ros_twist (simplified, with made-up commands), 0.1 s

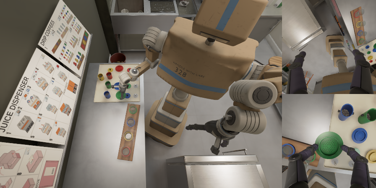R 225 -436 148, 14 -20 -97, -81 -58 0, 64, tips 0 -38 146, 0 42 146. L 383 143 559, 0 0 -100, 0 -100 0, 126, tips 0 75 146, 0 -74 147. Base. Camera 601 -48 1134, -41 -22 -89, -47 88 0

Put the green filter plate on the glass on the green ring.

right_twist: {linear: {x: 0.058, y: 0.214, z: 0.009}, angular: {x: 0.00, y: 0.00, z: 0.45}}
right_gripper: {position: 0.049}
right_thumb: {thumb_x: 0.000, thumb_y: 0.000, thumb_z: 0.000}
right_index: {index_x: 0.000, index_y: 0.000, index_z: 0.000}
left_twist: {linear: {x: 0.000, y: 0.000, z: 0.000}, angular: {x: 0.00, y: 0.00, z: 0.00}}
left_gripper: {position: 0.126}
left_thumb: {thumb_x: 0.000, thumb_y: 0.000, thumb_z: 0.000}
left_index: {index_x: 0.000, index_y: 0.000, index_z: 0.000}
cmd_vel: {linear: {x: 0.000, y: 0.000}, angular: {z: 0.00}}
